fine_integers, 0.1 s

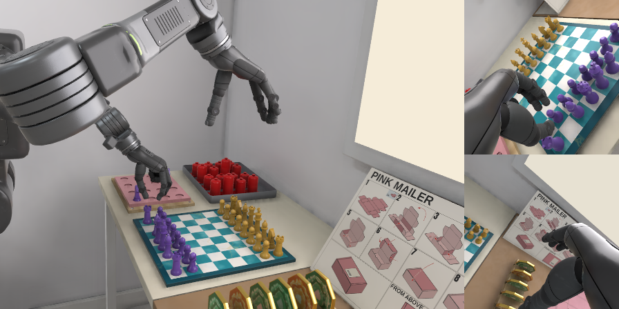R 434 -344 411, 5 0 -100, 100 0 5, 96, tips 15 -12 123, 21 106 124, 4 106 125, -13 107 122, -28 104 102. L 367 20 117, 4 -3 -100, -91 40 -5, 22, tips 15 -29 124, 23 -65 125, 6 -65 125, -10 -40 66, -22 -39 60. Base. Camera 88 -1032 565, 42 86 -28, 91 -42 7
43366,-34370,41132,21967,21985,552,9600,1497,-1204,12306,2110,10565,12424,396,10632,12533,-1254,10668,12163,-2814,10435,10223,36689,1964,11704,-17044,26121,-747,2157,1519,-2877,12433,2347,-6541,12536,643,-6526,12520,-1015,-4017,6600,-2163,-3928,5957,0,0,0

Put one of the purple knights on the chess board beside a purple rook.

43374,-34379,41157,21960,21976,556,9600,1492,-1200,12307,2112,10562,12425,393,10631,12533,-1256,10666,12164,-2816,10434,10224,36694,7886,11127,-18680,24907,-579,2181,1531,-2847,12438,2331,-6592,12589,640,-6493,12535,-1021,-4019,6607,-2139,-3930,5967,-1,4,-1
